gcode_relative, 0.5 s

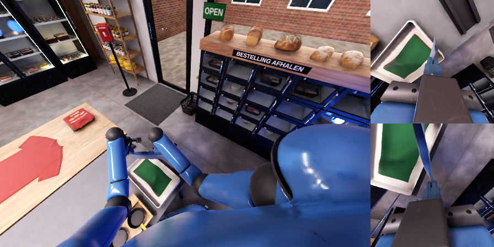R 497 -26 179, 8 -3 -100, 93 -36 9, 2. L 569 162 179, 8 -3 -100, 93 -35 8, 2. Base. Camera 102 -28 903, 60 -23 -77, -36 -93 0

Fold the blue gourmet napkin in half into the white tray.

T1 G91 G1 X-59.5 Y32.9 Z-8.9 A-0.1 B-0.4 C-11.5 S0.5
T2 G91 G1 X-24.4 Y14.6 Z-8.3 A0.1 B-0.1 C-11.4 S0.0
